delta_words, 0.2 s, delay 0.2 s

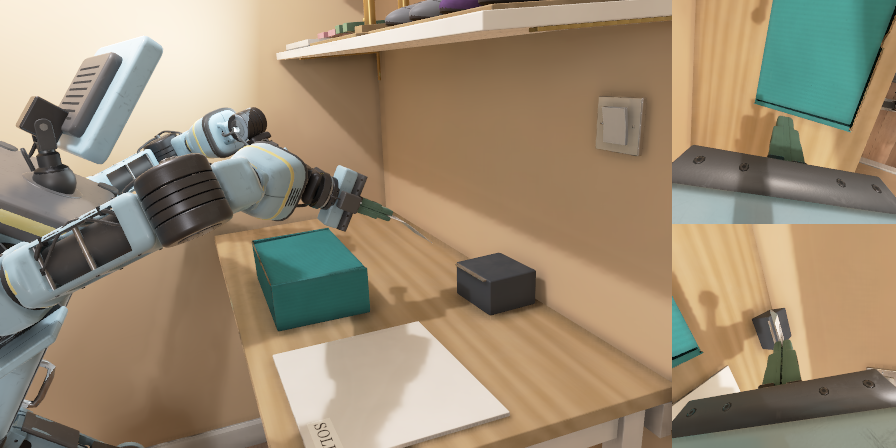R 70 293 983, 83 47 29, 44 -88 16, 0. L -146 320 1244, 37 93 -8, -91 33 -26, 0. Base. Camera 504, -3 30 95, 100 9 0

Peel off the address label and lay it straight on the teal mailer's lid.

R left 88 down 3 away 49 cw 2 open 1 L right 0 open 1 B500500500
